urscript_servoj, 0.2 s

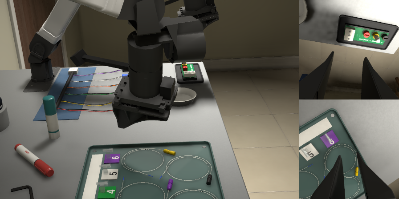R joints 14 15 99 65 71 30, 337 -155 87, -5 32 -95, 29 91 29, 26. L joints 8 37 56 75 93 7, 489 241 111, 20 2 -98, 1 100 2, 50. Camera 405 -860 447, -2 91 -42, 100 0 -5
servoj([0.2364, 0.2541, 1.7325, 1.1267, 1.2440, 0.5316]) # right
rq_move(167) # right
servoj([0.1424, 0.6499, 0.9844, 1.3121, 1.6188, 0.1278]) # left
rq_move(85) # left

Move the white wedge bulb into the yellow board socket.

halt
